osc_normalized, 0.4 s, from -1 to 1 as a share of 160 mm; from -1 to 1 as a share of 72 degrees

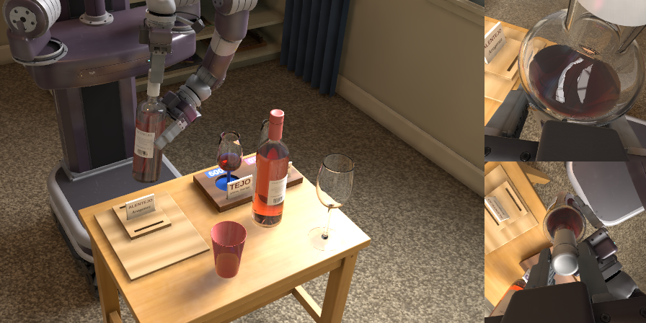R 256 25 763, 4 -15 -99, -93 35 -9, 30. L 261 -1 597, 14 -86 -48, -99 -16 -1, 74. Base. Camera 1357 -473 1416, -66 46 -60, 54 84 5

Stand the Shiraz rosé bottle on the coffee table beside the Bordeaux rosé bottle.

[0.001, -0.003, 0.001, 0.000, 0.000, 0.000, 0.05, 0.000, -0.003, -0.001, -0.003, 0.001, 0.000, -0.36, 0.000, 0.000, 0.000]
